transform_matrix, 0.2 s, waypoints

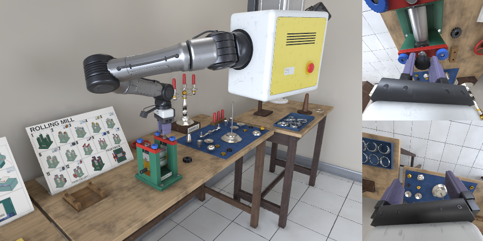R 327 -422 320, -31 -21 -93, -57 82 0, 94. L 328 287 220, 0 0 -100, 100 -7 0, 33. Base. Camera -598 795 625, 80 -51 -32, -55 -84 -2
right matrix: -0.759 -0.573 -0.308 0.327 -0.532 0.819 -0.214 -0.422 0.375 0.001 -0.927 0.320; gripper: 0.094
left matrix: 0.075 0.997 0.001 0.328 0.997 -0.075 0.001 0.287 0.001 0.001 -1.000 0.220; gripper: 0.033
base: 0.000 0.000 0.000

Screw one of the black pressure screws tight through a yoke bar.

left matrix: 0.338 0.941 0.002 0.328 0.941 -0.338 0.001 0.286 0.001 0.001 -1.000 0.220; gripper: 0.000
